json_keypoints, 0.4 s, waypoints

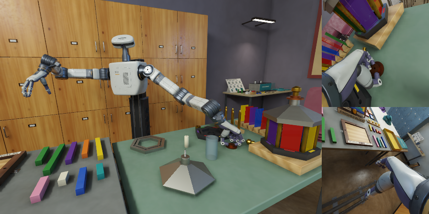R 601 -271 283, 0 0 -100, 100 0 0, 96, tips 15 -12 123, 21 106 124, 4 106 125, -13 107 122, -28 104 102. L 404 807 2, 1 0 -100, 25 -97 1, 15, tips 17 -25 106, 17 -67 107, 6 -43 71, -10 -40 63, -21 -39 57. Base. Camera 1184 739 368, -91 -36 -21, -36 93 -4
{"right": {"points": [601.2, -270.6, 402.9, 543.2, -270.5, 282.9, 659.2, -270.6, 282.9], "thumb": [15.0, -12.0, 123.1], "index": [21.1, 105.6, 124.2], "middle": [4.0, 106.3, 125.3], "ring": [-12.5, 106.7, 121.6], "little": [-28.1, 104.4, 102.2]}, "left": {"points": [402.7, 807.4, 121.6, 408.2, 790.0, 1.7, 399.4, 824.0, 1.5], "thumb": [16.8, -25.1, 106.1], "index": [17.3, -66.9, 107.2], "middle": [6.2, -43.4, 71.0], "ring": [-9.7, -40.2, 62.9], "little": [-21.0, -39.1, 56.6]}, "base": [0.0, 0.0, 0.000]}

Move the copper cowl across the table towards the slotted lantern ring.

{"left": {"points": [402.2, 804.3, 153.0, 405.8, 794.1, 33.1, 400.7, 813.7, 33.0], "thumb": [16.9, -30.5, 104.1], "index": [18.4, -59.6, 105.2], "middle": [6.2, -43.5, 66.0], "ring": [-9.7, -40.2, 59.3], "little": [-20.7, -39.6, 53.4]}}
